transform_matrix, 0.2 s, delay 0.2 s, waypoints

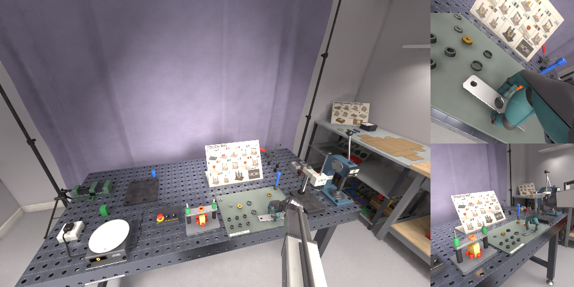R 692 -257 876, -1 1 -100, 100 4 -1, 42, tips 15 19 122, 24 75 123, 6 76 123, -9 31 78, -18 32 70. Base. Camera 44 159 1720, 88 -11 -47, -12 -99 0
matrix: -0.043 0.999 -0.007 0.692 0.999 0.043 0.006 -0.257 0.007 -0.007 -1.000 0.876; gripper: 0.042; thumb: 0.015 0.019 0.122; index: 0.024 0.075 0.123; middle: 0.006 0.076 0.123; ring: -0.009 0.031 0.078; little: -0.018 0.032 0.070
base: 0.000 0.000 0.000

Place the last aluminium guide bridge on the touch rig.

matrix: -0.034 0.999 -0.008 0.692 0.999 0.034 0.006 -0.257 0.006 -0.007 -1.000 0.872; gripper: 0.022; thumb: 0.015 0.023 0.122; index: 0.024 0.071 0.123; middle: 0.006 0.069 0.123; little: -0.018 0.032 0.071
